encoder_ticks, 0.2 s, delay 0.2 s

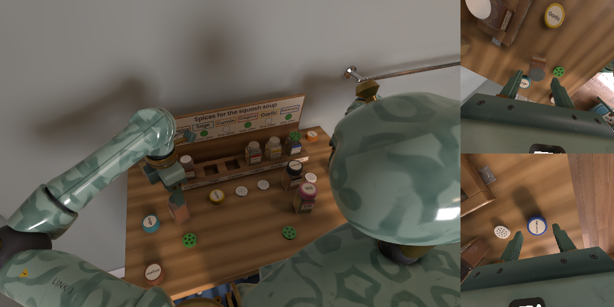R joints 107 61 -91 119 -123 110 -147, 458 -270 54, 0 1 -100, -18 -98 -1, 60. L joints 106 57 -76 118 145 -130 39, 456 256 122, 0 0 -100, -94 -35 0, 58. Torso joints 218. Base. Camera 60 209 609, 70 -19 -69, -28 -96 -2
3266,2742,1014,3403,647,3305,373,60,3255,2698,1179,3387,3702,571,2495,58,218,0,0,2048

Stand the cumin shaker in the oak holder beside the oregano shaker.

3266,2742,1014,3403,647,3305,373,60,3190,2705,1185,3403,3621,616,2483,58,218,0,0,2048
